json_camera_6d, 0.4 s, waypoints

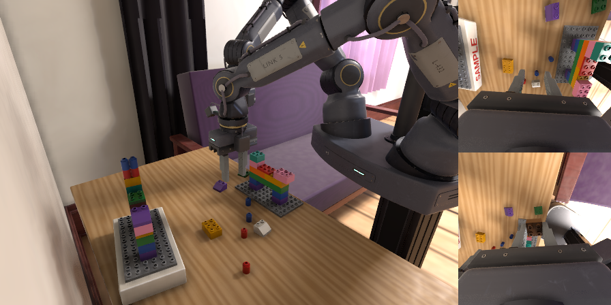R 31 -78 841, 1 91 42, 62 -34 71, 31. L 12 53 675, 2 91 42, 83 -25 50, 41. Base. Camera 455, -1 -91 -42
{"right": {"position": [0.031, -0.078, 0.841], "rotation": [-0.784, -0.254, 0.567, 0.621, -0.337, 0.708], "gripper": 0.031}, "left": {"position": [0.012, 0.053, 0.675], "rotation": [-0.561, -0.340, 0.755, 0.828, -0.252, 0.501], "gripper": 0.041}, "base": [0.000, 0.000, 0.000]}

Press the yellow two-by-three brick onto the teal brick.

{"right": {"position": [0.098, -0.098, 0.717], "rotation": [-0.682, -0.293, 0.670, 0.731, -0.292, 0.617], "gripper": 0.000}, "left": {"position": [-0.035, 0.145, 0.629], "rotation": [-0.522, -0.351, 0.778, 0.853, -0.229, 0.469], "gripper": 0.041}, "base": [0.000, 0.000, 0.000]}
